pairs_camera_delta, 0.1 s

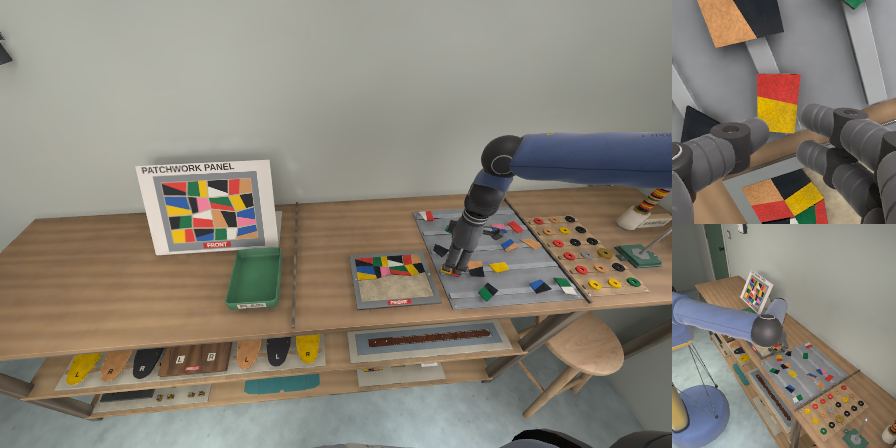R 356 113 822, -1 71 71, -35 66 -66, 21, tips 0 -22 177, 15 21 178, -15 21 178. Base. Head -5 45. Camera 724, -1 -71 -71

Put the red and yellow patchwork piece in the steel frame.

position x=+9 y=-1 z=+0 rotation rx=+0.4 ry=+1.0 rz=+0.2 grip=+1 thumb thumb_x=+0 thumb_y=+0 thumb_z=+0 index index_x=+0 index_y=+0 index_z=+0 middle middle_x=+0 middle_y=-1 middle_z=+0
